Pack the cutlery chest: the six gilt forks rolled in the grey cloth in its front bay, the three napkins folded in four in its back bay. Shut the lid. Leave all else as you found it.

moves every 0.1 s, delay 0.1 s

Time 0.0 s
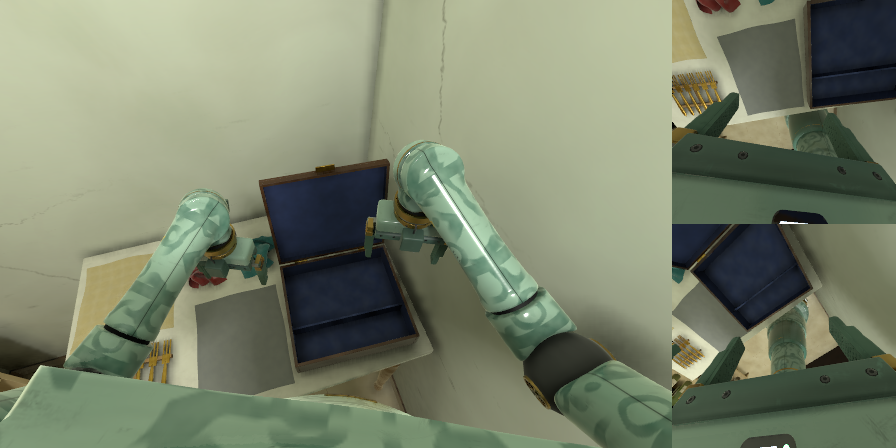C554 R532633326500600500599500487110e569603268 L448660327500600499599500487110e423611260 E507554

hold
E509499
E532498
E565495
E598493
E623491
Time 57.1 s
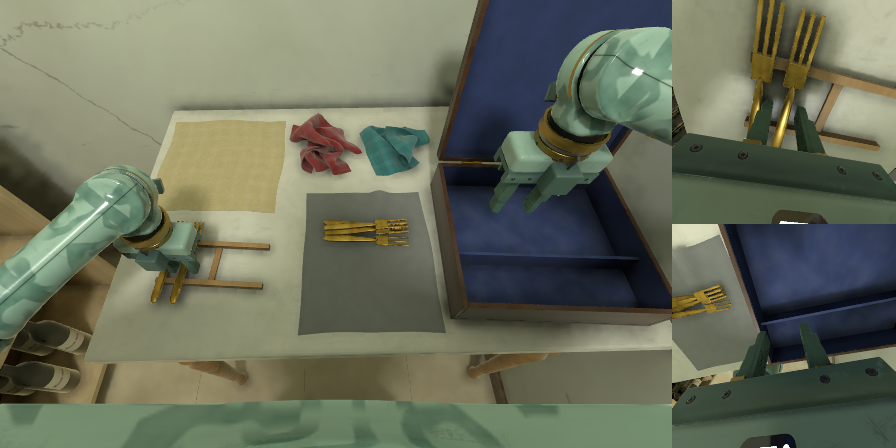C558 R569603319500600500600500499040e624556273 L431642310500600499600500495029e390592251 E500558

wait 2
L500499499500500500496
hold
L500500500
L500500500500500501496
hold
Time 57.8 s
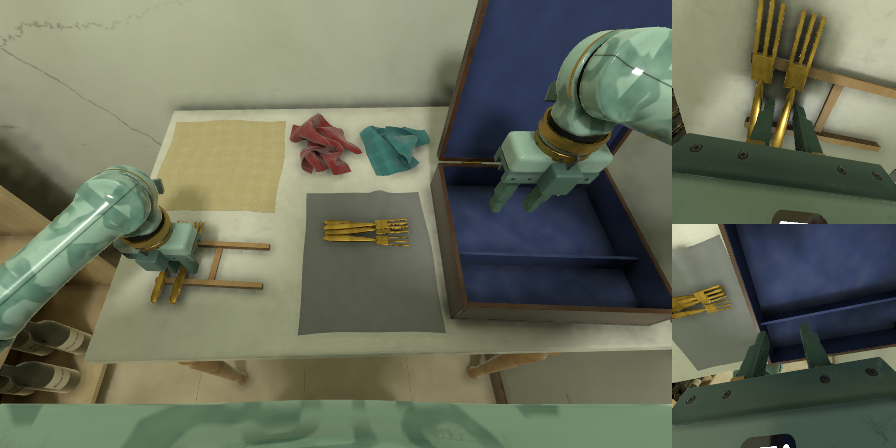C558 R569603319500600500600500499040e624556273 L431642310500600500600500495021e390592251 E500558

L500499500500500500496
hold
L500500500500500500496
hold
L500500499500500500497
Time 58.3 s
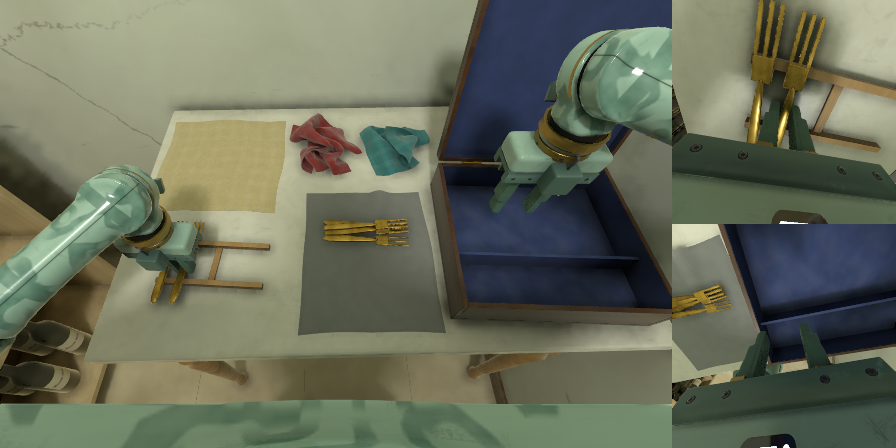C558 R569603319500600500600500499040e624556273 L431642310500600499600500495013e390592251 E500558

hold
L500499499500500500497
L500499500
hold
hold
hold
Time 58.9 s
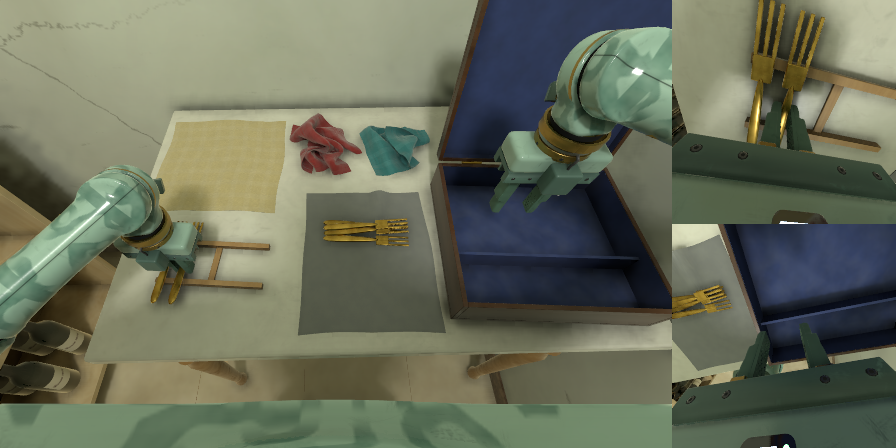C558 R569603319500600500600500499040e624556273 L431642310500600499600500495009e390592251 E500558

L500491499
L500482499
L500481500
L500485500500501500500
L501492500500506500500
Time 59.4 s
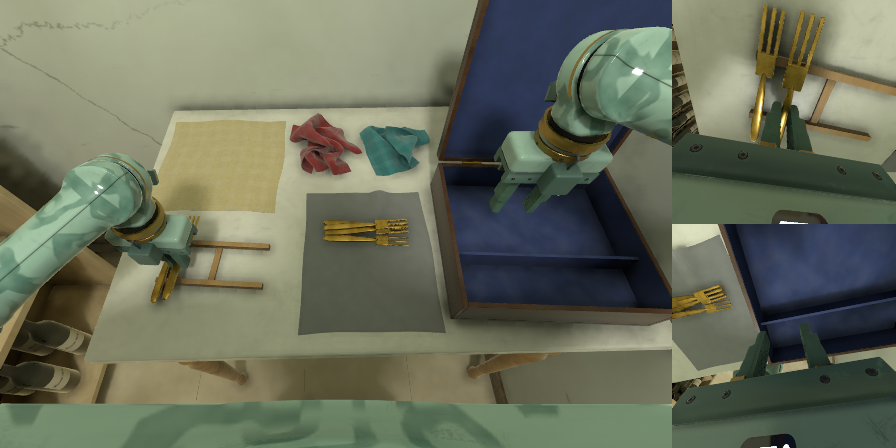C558 R569603319500600500600500499040e624556273 L431636310500600500600500495009e388589253 E500558

L503496500500512500500
L505498501500515499500
L507499501500516500500
L509499502500515500500e508505505
L511499503500515500500e510506506
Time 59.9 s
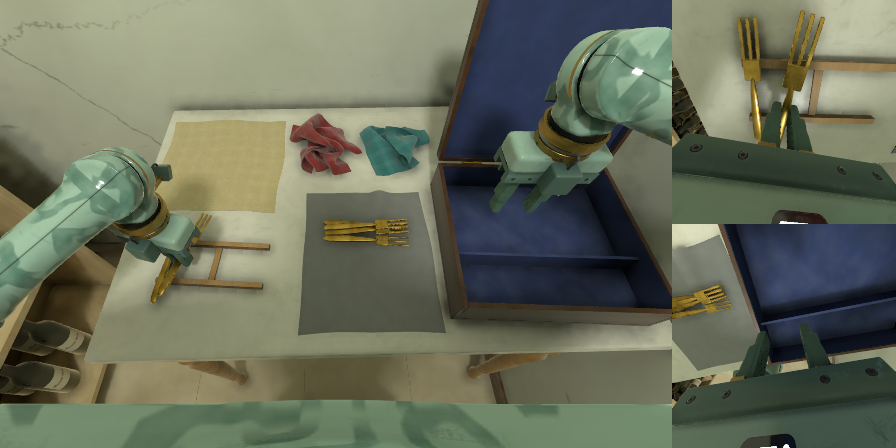C558 R569603319500600500600500499040e624556273 L433634311500600500596500472009e388589255 E500558

L514499503500515500500e510505508
L517498503500515500500e511505510
L519498504500515500500
L521499504500516500500
L523499505500516500500
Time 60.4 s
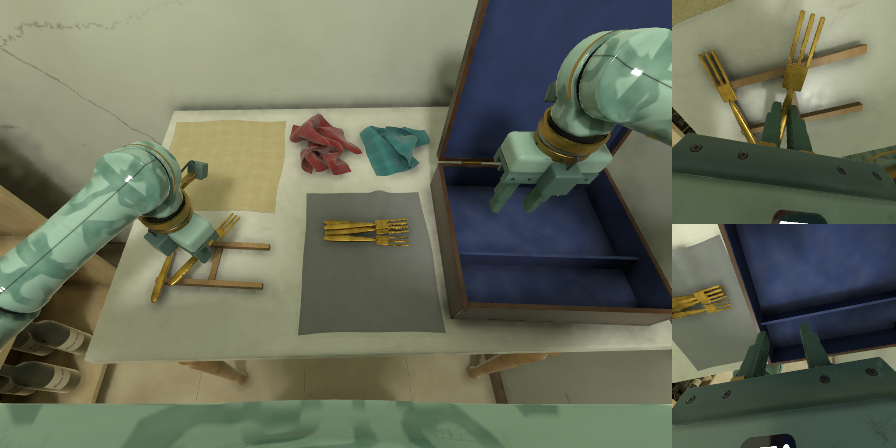C558 R569603319500600500600500499040e624556273 L442634313500600499584500446009e394592260 E500558

L526499505500515500500
L528499506501515500500
L529499506501515500500e523507514
L531499507500515500500e526506515
L534499507500515500500e527505517
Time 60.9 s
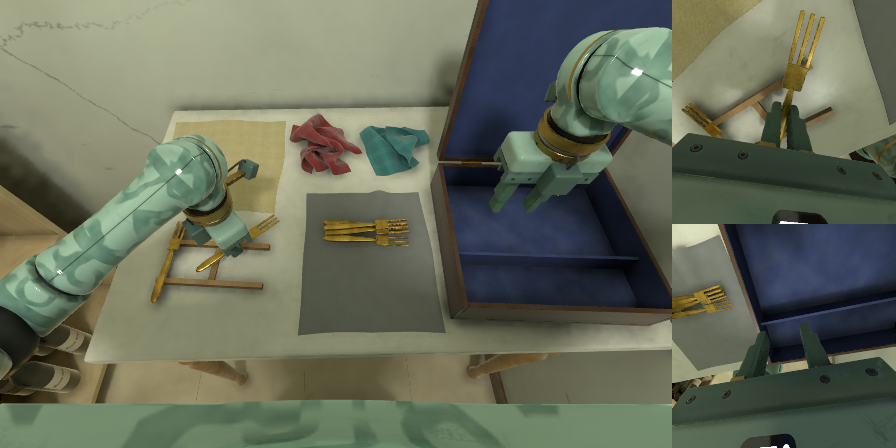C558 R569603319500600500600500499040e624556273 L457634316500600500565500424009e404594268 E500558

L536498508500515500500e529504517
L538499508500515499500
L540499509500515499500
L541499509501515500500
L543498510501515500500e540499513
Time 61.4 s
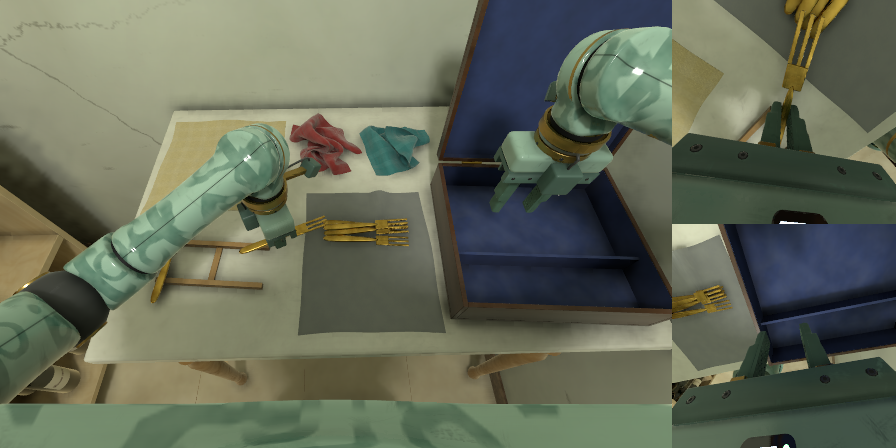C558 R569603319500600500600500499040e624556273 L477633321500600499541499409009e421596277 E500558

L546499510500515500500e544498511
L548499510500515500500
L549499510501516499500
L550499511501516499500
L548499511501514500500
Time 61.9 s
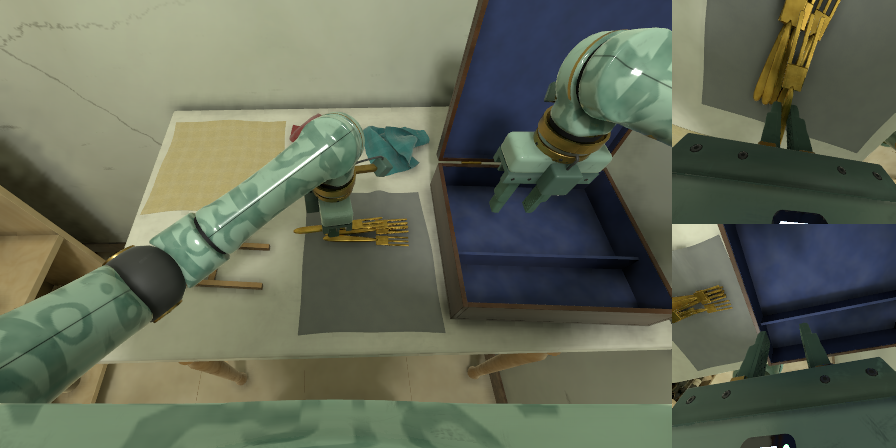C558 R569603319500600500600500499040e624556273 L503634327500600499512499401009e444593284 E500558

L531499507501508500500
L510499502501503499500
hold
hold
L500506500
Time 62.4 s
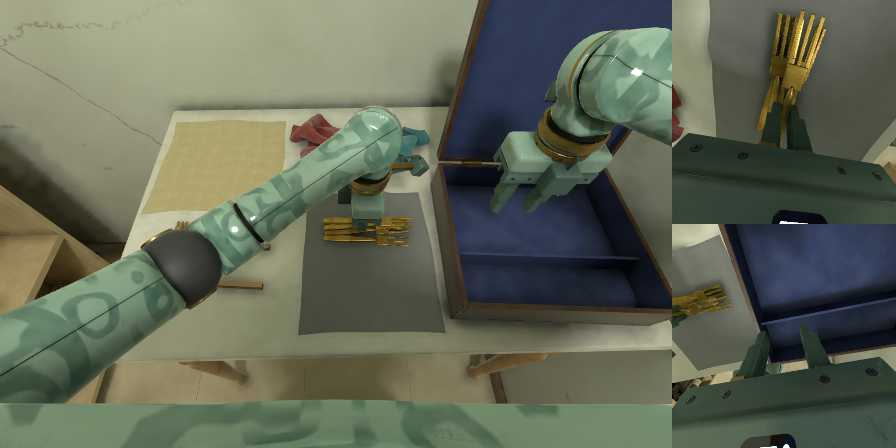C558 R569603319500600500600500499040e624556273 L513633329500600500501500400009e456589287 E500558

L500511499
L500512498500501500500
L500511498
L500508499
L500504499500501500511
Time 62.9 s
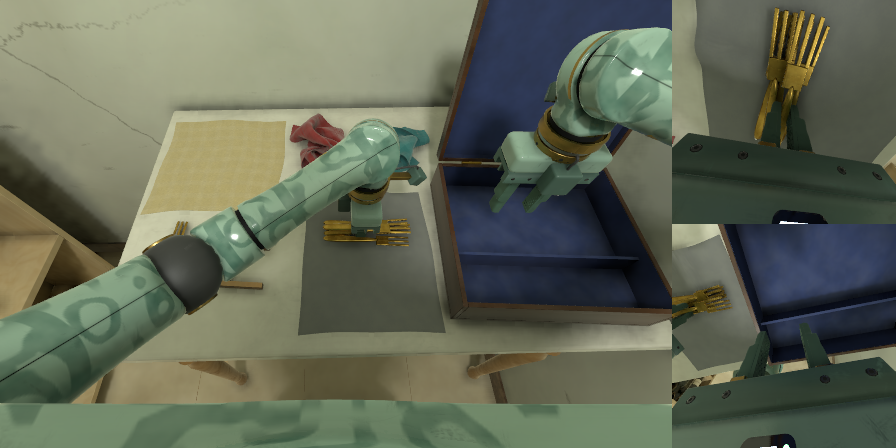C558 R569603319500600500600500499040e624556273 L513639329500600500501500400009e456590286 E500558

hold
hold
hold
L500500500
hold
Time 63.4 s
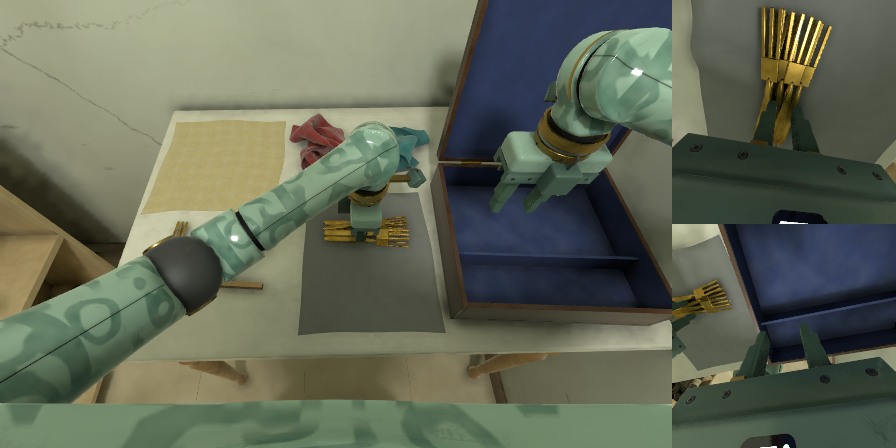C558 R569603319500600500600500499040e624556273 L513640328500600500500500400020e456590285 E500558

hold
hold
hold
hold
L500491500
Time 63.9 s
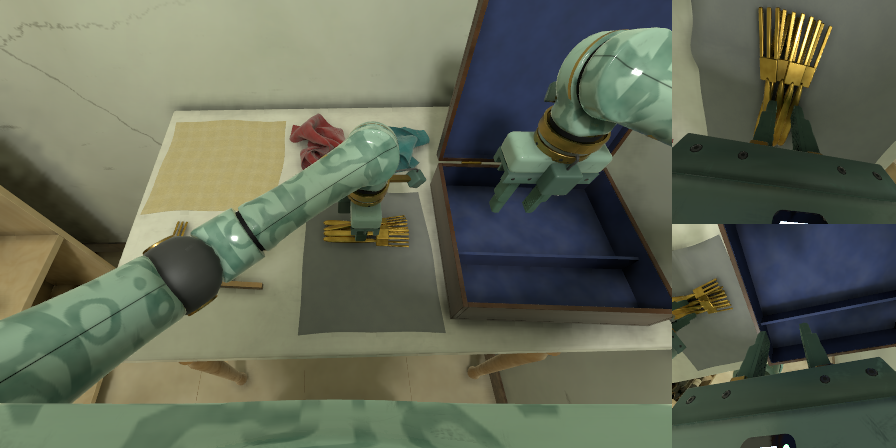C558 R569603319500600500600500499040e624556273 L513640329500600500500500400020e456590285 E500558

L500482500
L499481499
L499487499500499500509
L497493499500493500500
L493497498500487500500
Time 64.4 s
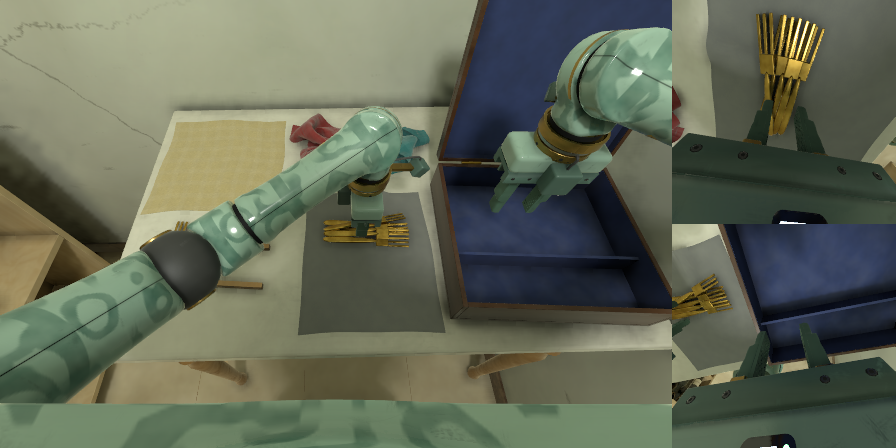C558 R569603319500600500600500499040e624556273 L513633329500600500502500400029e456589287 E500558

L487500497500485500500
L482500496500485500500
L476500495500484500500e482511493
L472500494499484500500
L467500493500485500500
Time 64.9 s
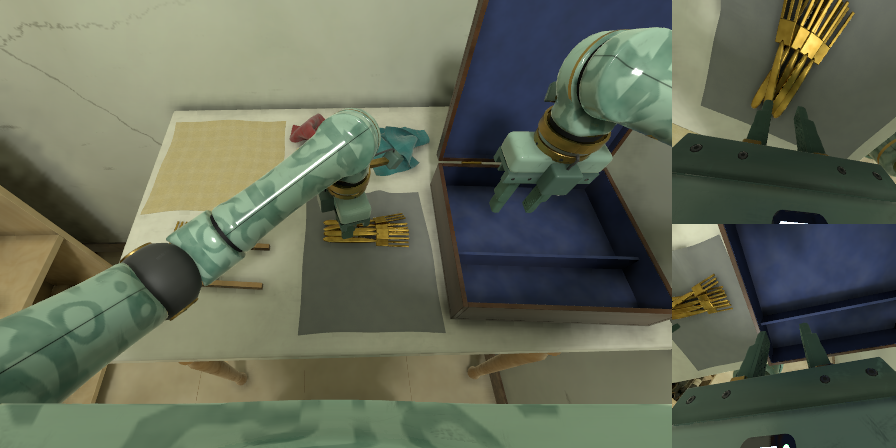C558 R569603319500600500600500499040e624556273 L504632327500600500530500405029e449592284 E500558

L463500492500485500500
L459500492499484500500
L457500492499484500500e456498495
L455501491500485500500e453496493
L453501490500485500500e455497488
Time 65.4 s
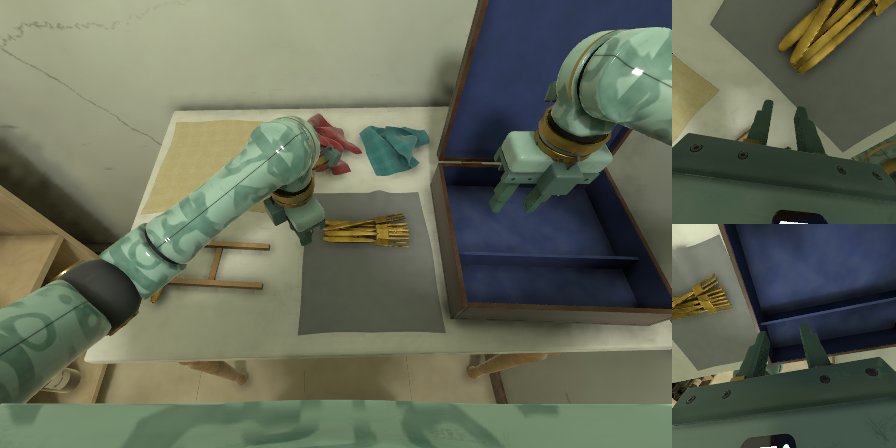C558 R569603319500600500600500499040e624556273 L483632323500600500556500417029e430596280 E500558

L452501490499484500500e458497484
L452500490499485500500e460496482
L452500490499485500500e462495479
L452501490499485500500e464494478
L454501491500484500500e466493477
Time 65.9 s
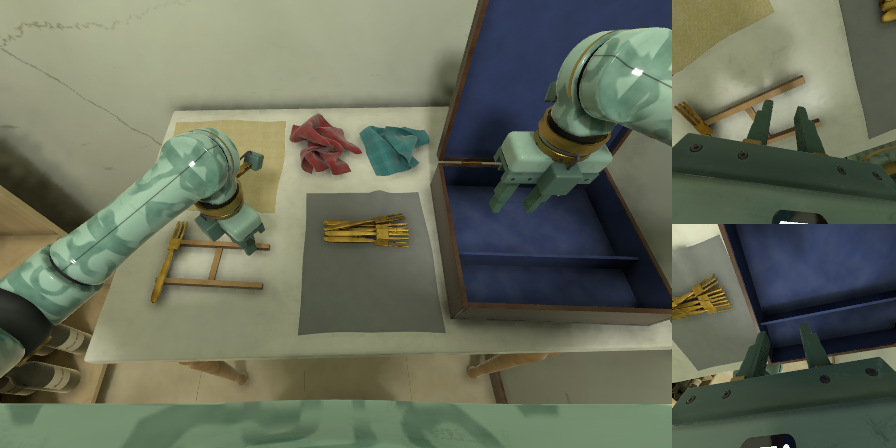C558 R569603319500600500600500499040e624557273 L457633318501600500577499437029e407594271 E500558

L456501491500484501500e469492477
L458500492500484501500e473490478
L462500493499485500500e476490479
L465501493499485500500e479490481
L469501494500485500500e482491483
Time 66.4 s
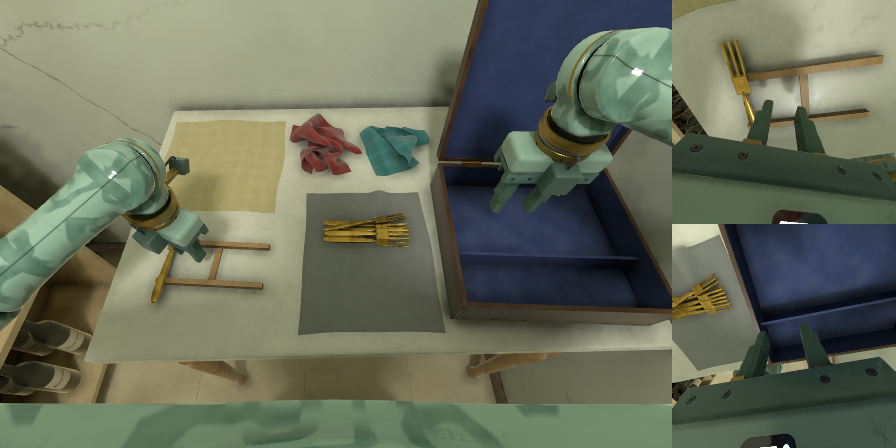C558 R569603319500600500600500499040e624556273 L434633313500600500593500462029e391589259 E500558

L474501495500485500500e486492485
L479501496500484500500
L485501497500484501500
L491501498500486501500
L496503499500491500500
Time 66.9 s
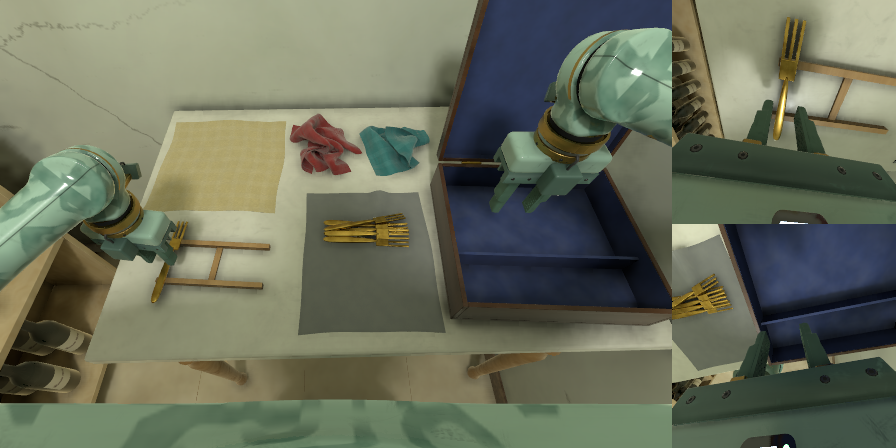C558 R569603319500600500600500499040e624556273 L423634311500600500600500490029e384585252 E500558

L499506499
L500510499
L501513500
L501515500
L500514500
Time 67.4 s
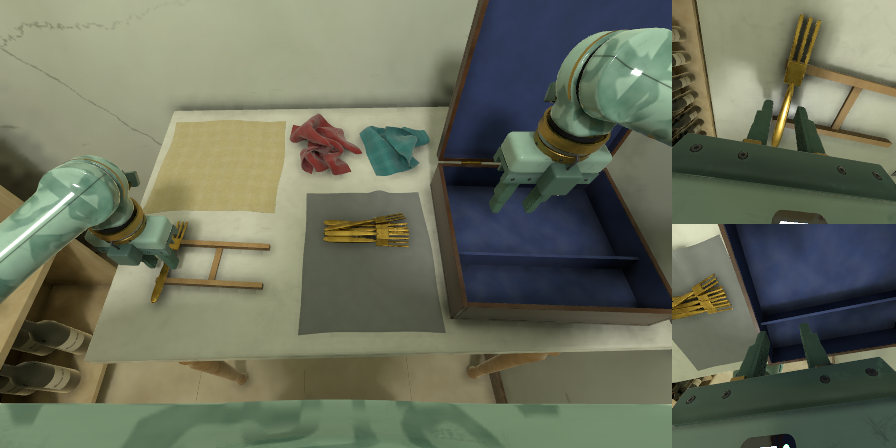C558 R569603319500600500600500499040e624556273 L422639311500600499600500496029e384587250 E500558

L500509499
hold
hold
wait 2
L500500500500500500496
hold
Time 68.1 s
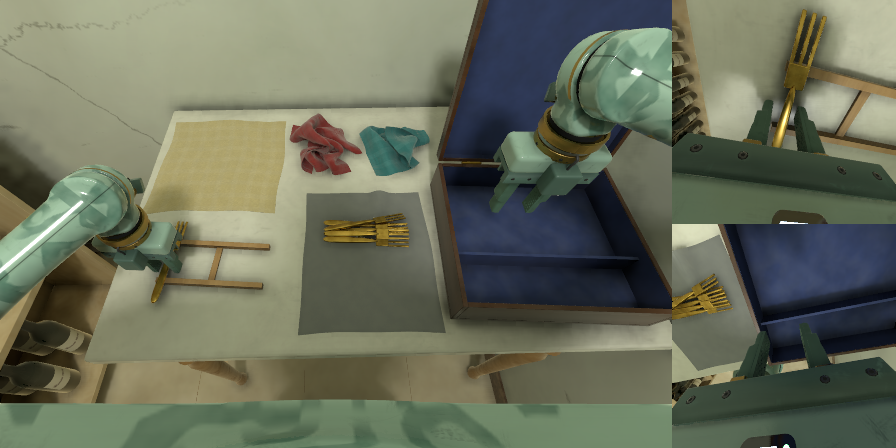C558 R569603319500600500600500499040e624556273 L422642311500600500600500495029e386588249 E500558

hold
L500499500500500500496
hold
L500499500500500500496
hold
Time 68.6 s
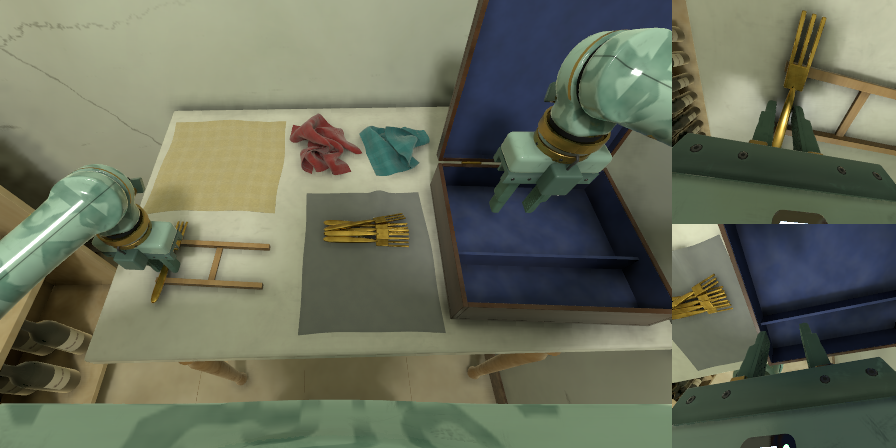C558 R569603319500600500600500499040e624556273 L422642311500600499600500495017e386588249 E500558

L500500499500500500496
hold
L500500500500500500497
hold
L500499500500500500497
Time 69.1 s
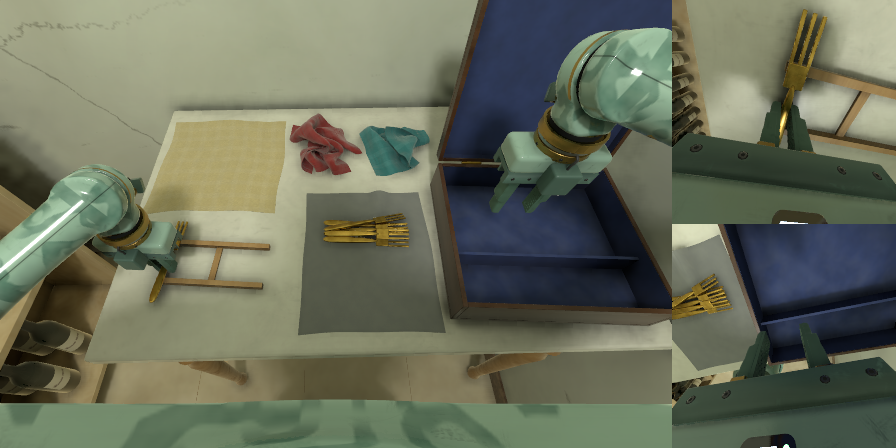C558 R569603319500600500600500499040e624556273 L422642311500600499600500495011e386588249 E500558

hold
hold
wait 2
L500491499e499499500
L500482499
L500482499
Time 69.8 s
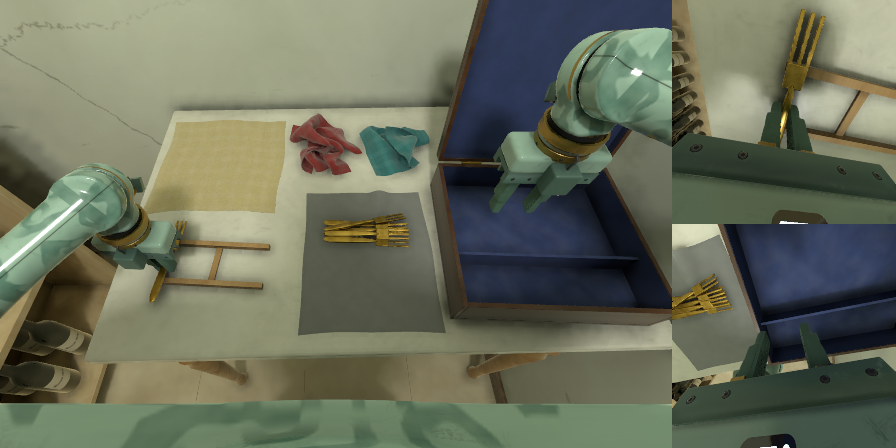C558 R569603319500600500600500499040e624556273 L422641311500600499600500496009e385588249 E500558

L500486500500501500500
L501491500500506500500
L502495500500512500500
L505498501500514500500
L507498502500514500500
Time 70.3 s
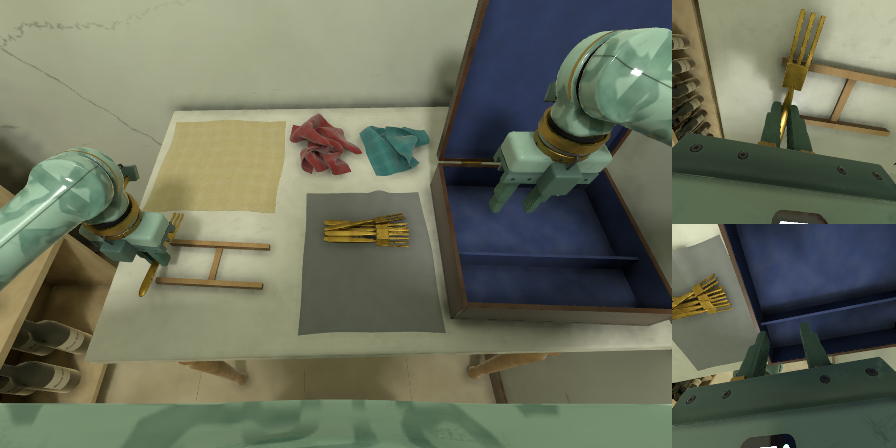C558 R569603319500600500600500499040e624556273 L423634311500600500599500487009e383585251 E500558

L509498502500514500500
L511498502500514500500
L513498502500514500500e509507507
L515498503500514500500
L518499503500514500500
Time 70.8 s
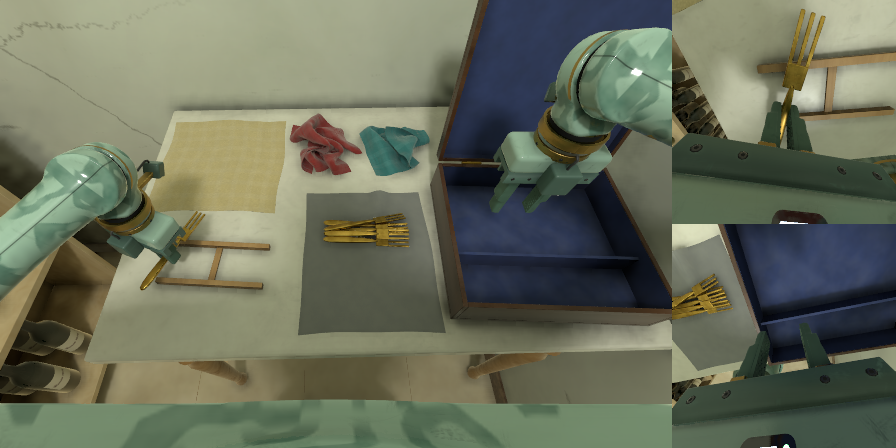C558 R569603319500600500600500499040e624556273 L428633312500600500592500461009e386587254 E500558

L520499504500514500500
L522498505500514500500
L524498505500514500500
L527499505500514500500
L529499506501514500500e520508515
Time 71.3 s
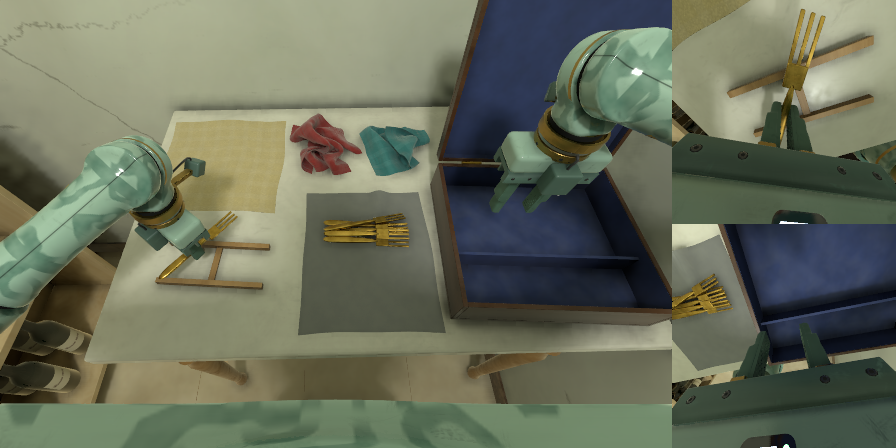C558 R569603319500600500600500499040e624556273 L439633315500600499578500438009e393590261 E500558

L530498506501514500500e523509515
L532498507500514500500
L535499507500514500500
L536499507500514500500
L538499508500515499500
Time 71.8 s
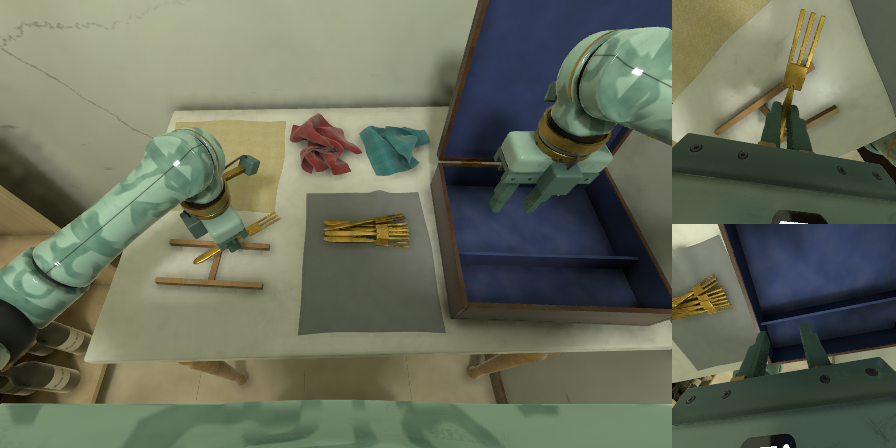C558 R569603319500600500600500499040e624556273 L456633318499600499559500419009e405593270 E500558

L540499508501514499500e534505516
L542499509501514500500e538504515
L544498509500514500500e540501515
L545498510500514500500e541499515
L547499509501514500500e543498513
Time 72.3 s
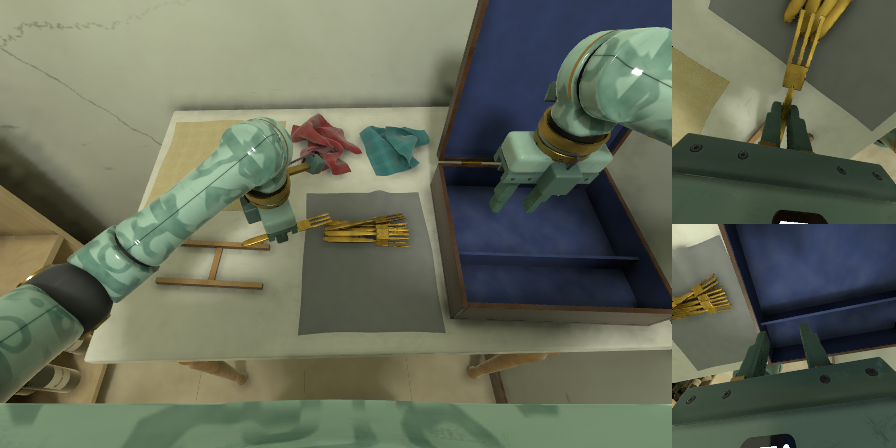C558 R569603319500600500600500499040e624556273 L478632323500600499535499406009e424595280 E500558

L550499510501514499500e545495512
L551499510500514499500e547491511
L553499511501514499500
L550499511501513500500
L532499507501509500500
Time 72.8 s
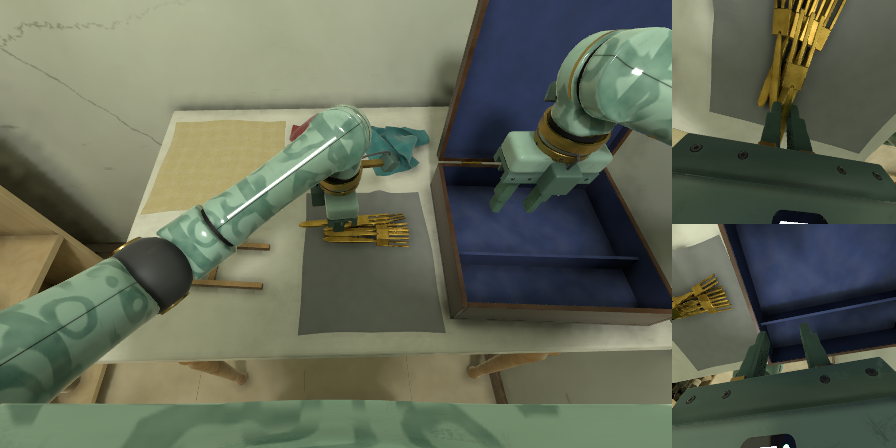C558 R569603319500600500600500499040e624556273 L505632329500600499509499400009e449591286 E500558

L511499502501503499500
hold
hold
L500507501
L500513501
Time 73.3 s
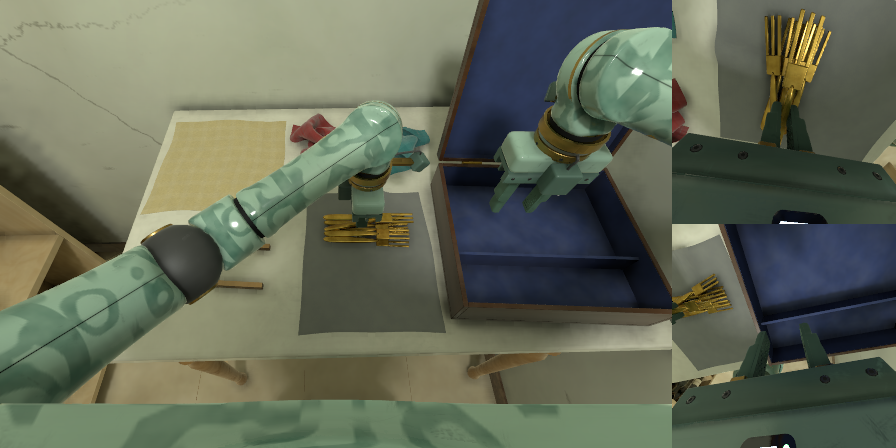C558 R569603319500600500600500499040e624556273 L514632330500600500502500400009e457587288 E500558

L500514501
L499511501
L500508500
L500505499500500500511
hold
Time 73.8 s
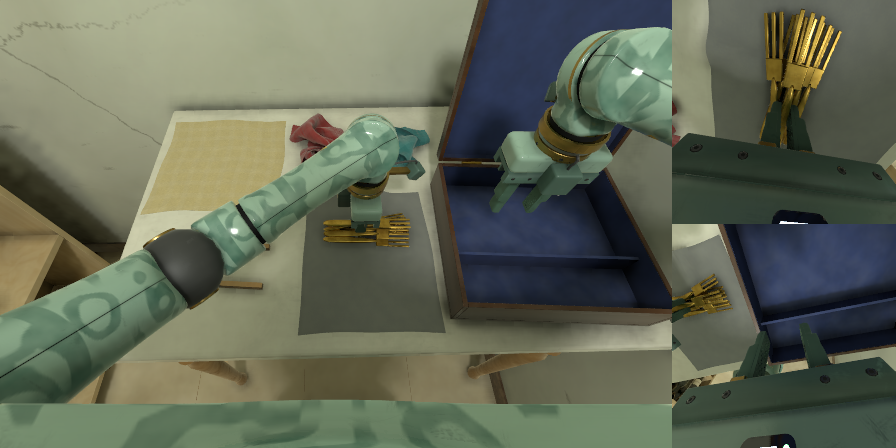C558 R569603319500600500600500499040e624556273 L513639331500600500502500400009e457588287 E500558

L500500500
hold
hold
hold
hold
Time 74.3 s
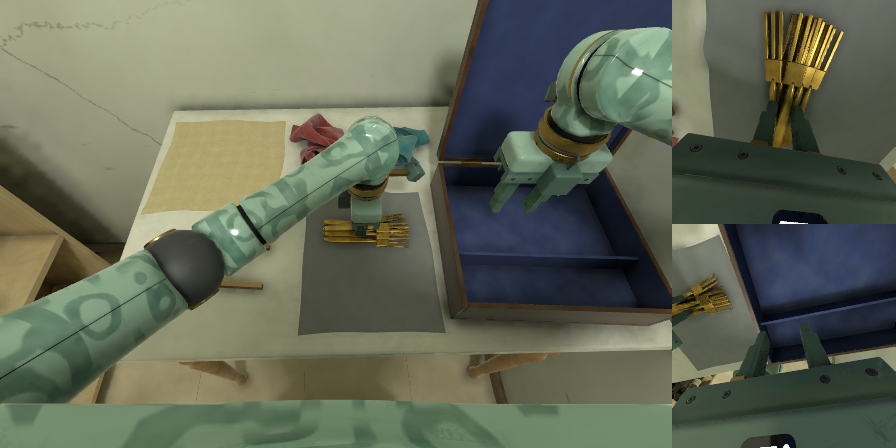C558 R569603319500600500600500499040e624556273 L513639331500600500502500400020e457588287 E500558

hold
L499490499
L499482499
R499499500 L499481500
R499499500500500500492 L498485500500499500512
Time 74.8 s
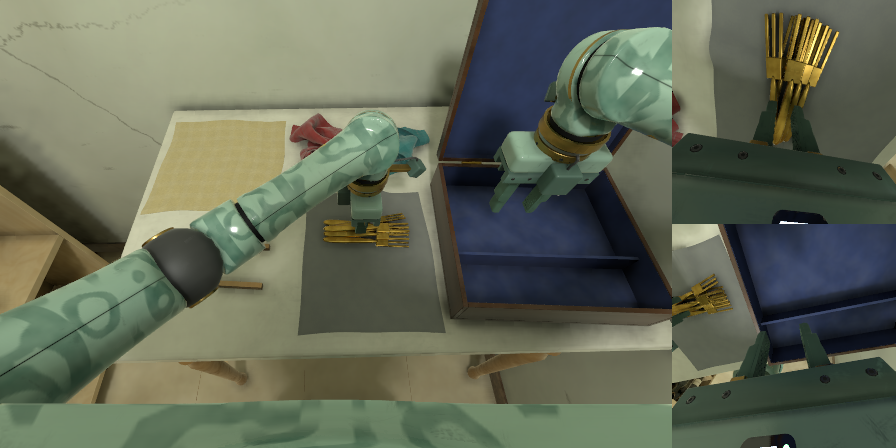C558 R569603319500600500600500499040e624556273 L513636331500600500502500400020e456588287 E500558

R497500501 L496490501500493500500
R495502502 L494495501500487500500
R492504504 L492497502500485500500
R490506505 L490497503500484500500
R487507507 L487497504500484500500
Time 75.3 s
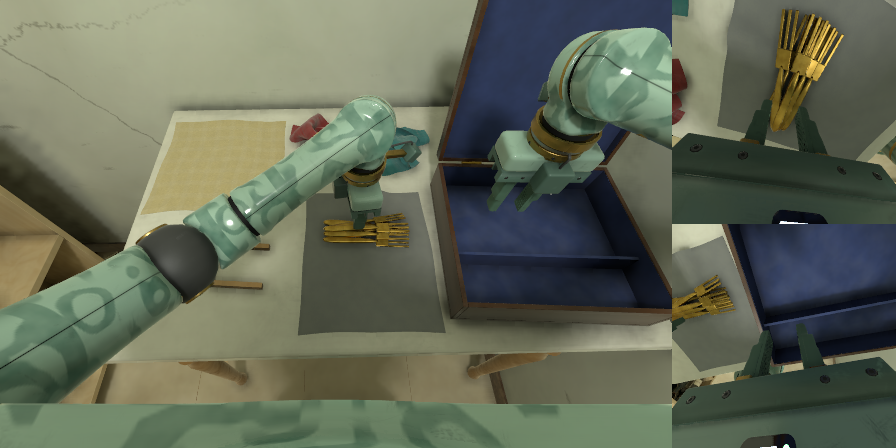C558 R567604321500600500600500499032e623557275 L511631332500600500518500402032e455588288 E500558

R485508509 L485498505500484500500
R483510510500500500500 L484498506500484500500
R481511511 L484498506500484500500
R481512512 L484498506500485500500
R482512512 L484498507500484500500
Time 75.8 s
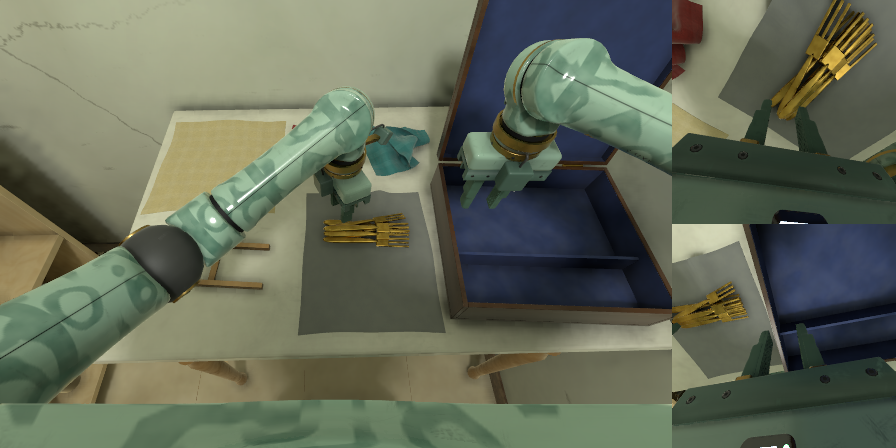C558 R558609326500600500600500499032e615561282 L503630335500600500546500411032e450588288 E500558

R483513512 L486499508500484500500
R484512513 L488499508500484500500
R485512512 L491499507500484500500
R487512512 L493499507500485500500e501500500
R489511512 L495500507500485500500
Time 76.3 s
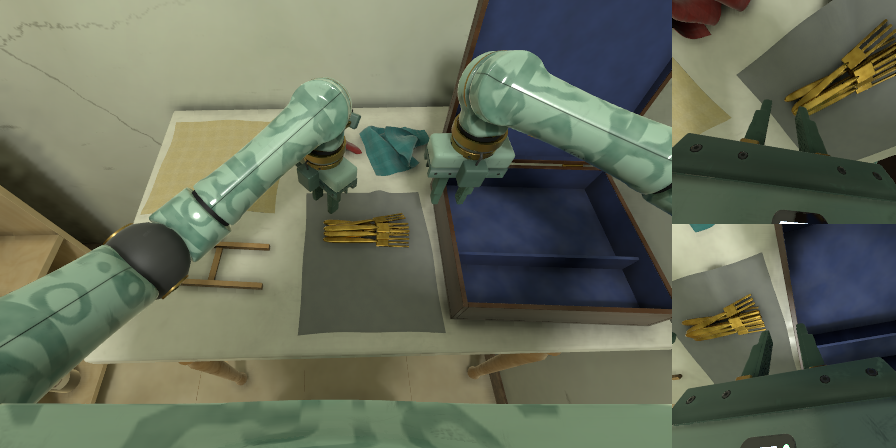C558 R549616333500600499600500499032e606566288 L496629339500600500571500429032e446588289 E500558

R490511511 L497501507500484500500
R491511512 L497501508500485500500
R492512512 L497502508500485500500
R492512513 L498503508500485500500
R492512514e483510504 L498504508501485500500
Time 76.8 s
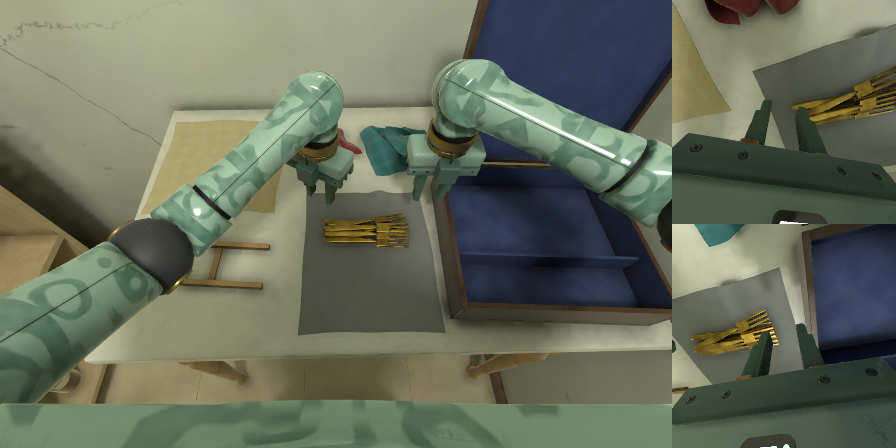C558 R544623339500600499600500499032e598570291 L494630343500600499588500452032e448587290 E500558

R492512514 L498504509501485500500
R493513514 L498504510500484500500
R494513515 L499505510500484500500
R494514515 L499506509501485500500
R494514515 L499507510501485500500
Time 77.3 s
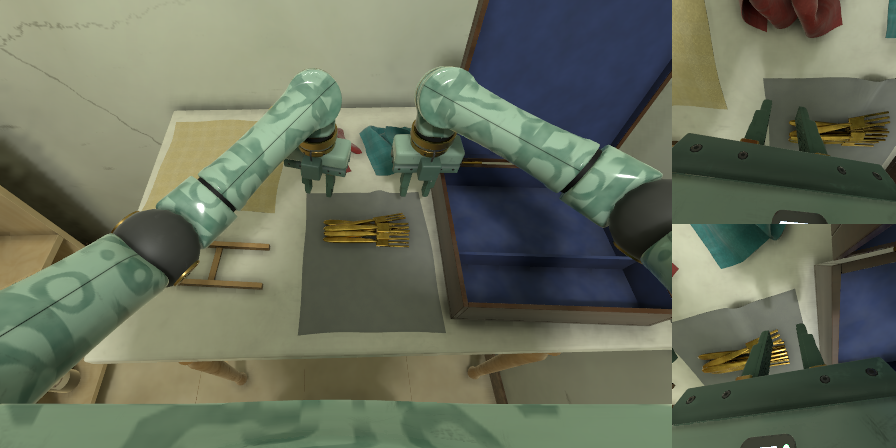C558 R540630347500600499600500499032e588574294 L493633348500600499598500480032e450584291 E500558

R495513514 L500506510500486500500
R497507509 L500503506500491500500
hold
R500499500
hold
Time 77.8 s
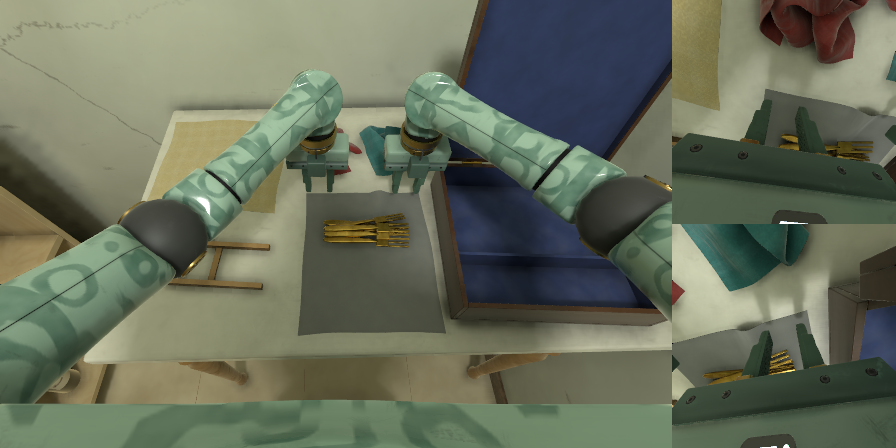C558 R538635353500600500600500499032e581575295 L493635352500600499600500500032e453582293 E500558

hold
hold
R501504499 L500505499
R501509500 L500509500
R501512501 L500511500
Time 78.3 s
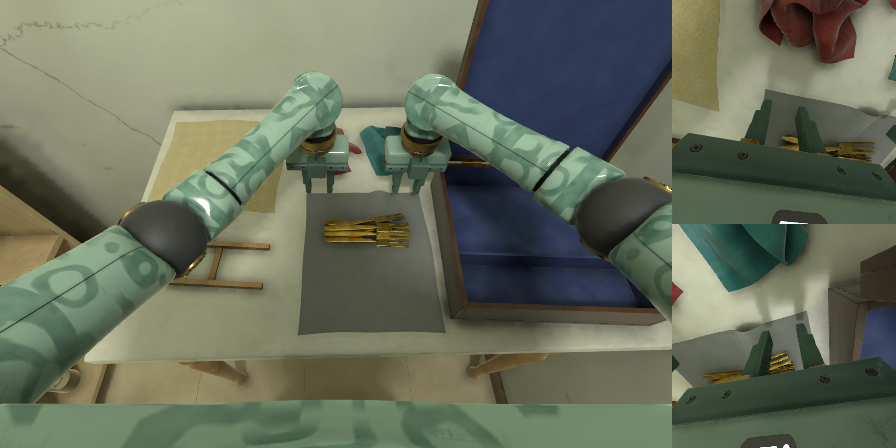C558 R538637353500600500600500499032e581575295 L493637352499600499600501499032e453582293 E500558

R502511501 L500511500
R502511500 L500511499
R501510500 L500510499
R500506500 L500506499
L500502500
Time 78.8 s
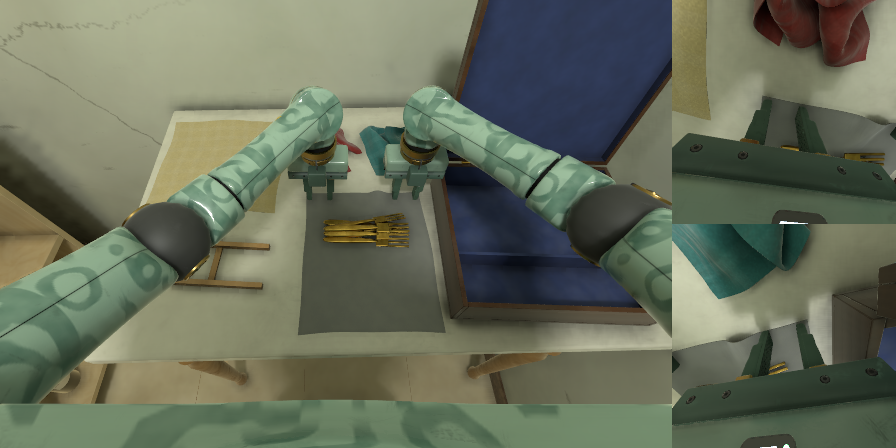C558 R539642354500600500600500499032e580577295 L493643352500600499600500499032e454583293 E500558

hold
hold
R500506500 L500501500
R500507500 L500503500
R500508500 L500504501
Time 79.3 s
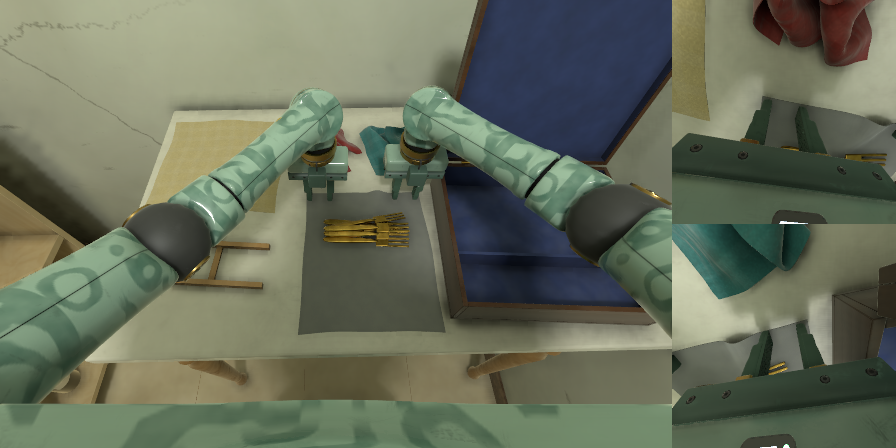C558 R539642354500600500600500499032e579577295 L493643352500600500600500499032e454583293 E500558

R500510500 L500505501
L500505500500500500500
hold
hold
hold
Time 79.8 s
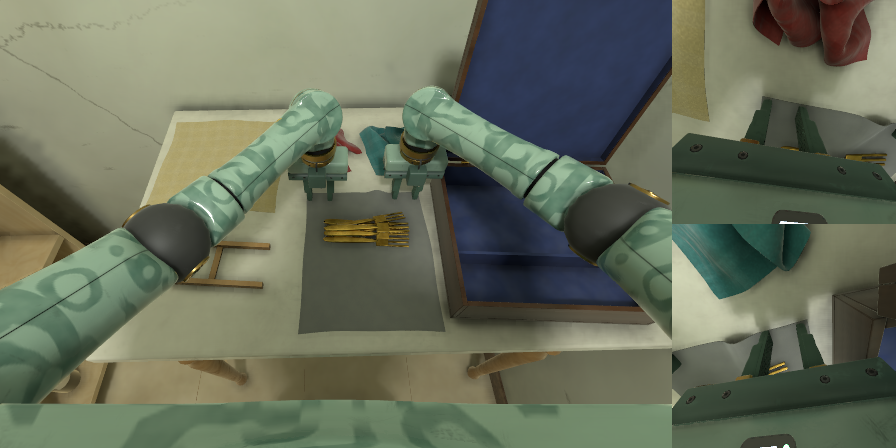C558 R539642355500600500600500499032e579577296 L493643353500600500600500499032e454583293 E500558

R501506499 L500504501
R500503499499500500495 L500503501499500500495
R499503500 L501503500
R498503500500500500495 L502503499500500500495
L502503499500500500495
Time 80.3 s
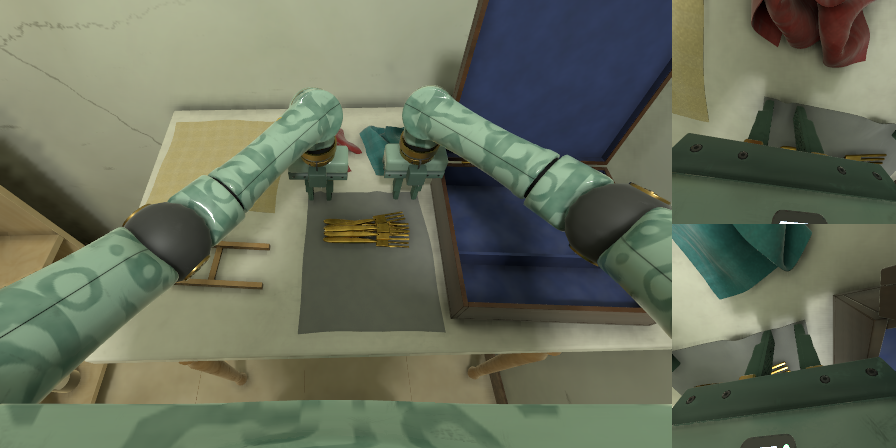C558 R539642354500600500600500499023e579577295 L493643353500600500600500499025e454583293 E500558

R498503499500500500495 L502503499500500500495
R497503499 L502503499500500500495
R497503499499500500495 L502503499499500500495
L503503499499500500495
R498503500500500500496 L503503500500500500495
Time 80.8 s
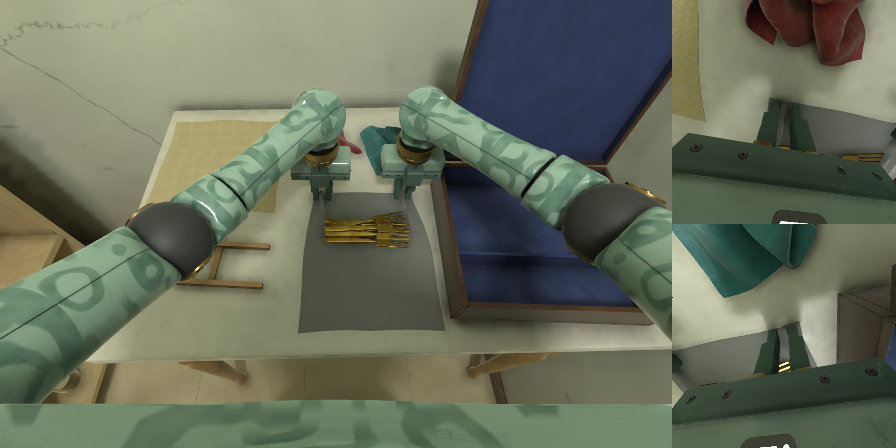C558 R538642354500600500600500499013e578577295 L495643352500600500600500499013e455582293 E500558

R497503500 L502503500500500500496
R498503499500500500497 L501503500
L501503500500500500497
hold
hold
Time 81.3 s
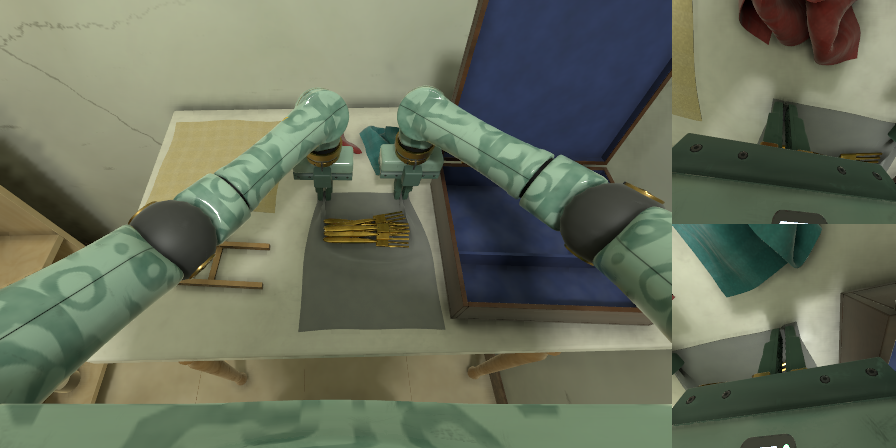C558 R537642354500600501600500499006e578577295 L495643353500600500600500499006e456582293 E500558

hold
hold
L500503499499499500504
hold
L500503499500500500500
hold
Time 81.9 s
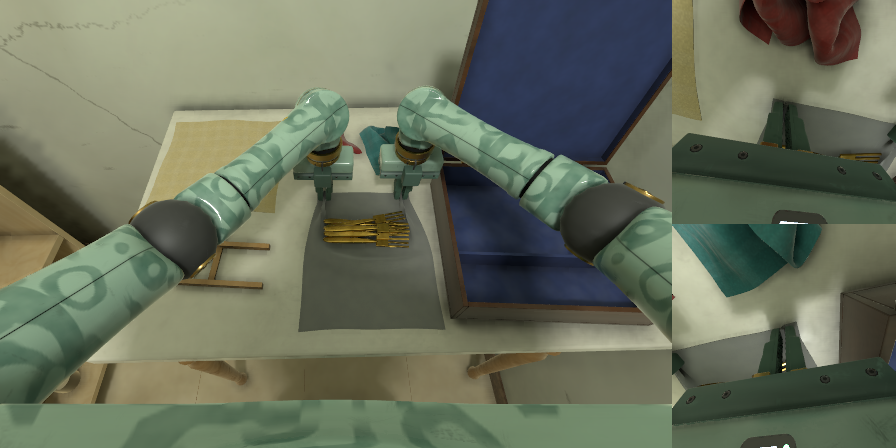C558 R537642354500600501600500499006e578577295 L495643353500600500600500499006e456582293 E500558

hold
R499497497 L500496497
R499491495 L500490495
R500485494 L500486494
R500484493 L499485493
